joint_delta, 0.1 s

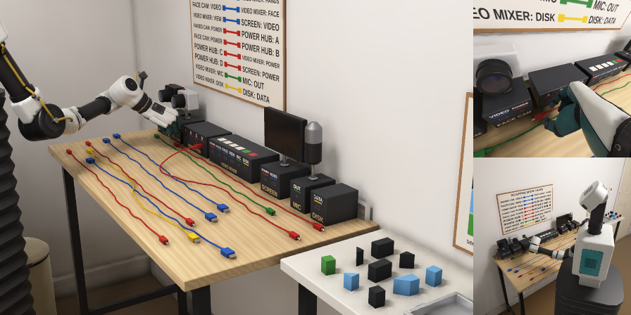R joints 15 13 81 -23 -64 96, 545 -416 55, 49 7 -87, 15 -99 0, 12, tips 15 27 124, 15 66 126, 6 43 74, -10 40 66, -21 39 59. Torso joints 415. Base. Camera -1143 -1429 600, 86 40 -31, 41 -91 -3

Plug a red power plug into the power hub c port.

R503503475508533497501t500500500i500500500m500500500r500500500l500500499 B500500500
